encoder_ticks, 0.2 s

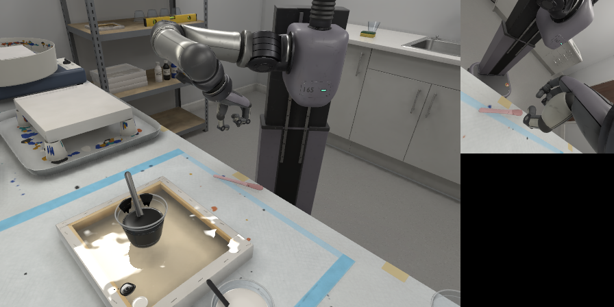R joints 132 76 54 107 -43 -96 -96, 353 -242 158, 0 1 -100, -59 81 1, 11, tips 14 23 91, 14 56 92, 6 36 62, -9 34 55. Torso joints 760. Camera 1035 -246 505, -85 0 -52, -2 100 3
3548,2913,2658,3264,1563,956,961,11,14,23,91,14,56,92,6,36,62,-9,34,55,760

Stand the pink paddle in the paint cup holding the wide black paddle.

3477,2864,2636,3269,1506,921,747,11,14,23,91,14,56,92,6,37,62,-9,34,56,760
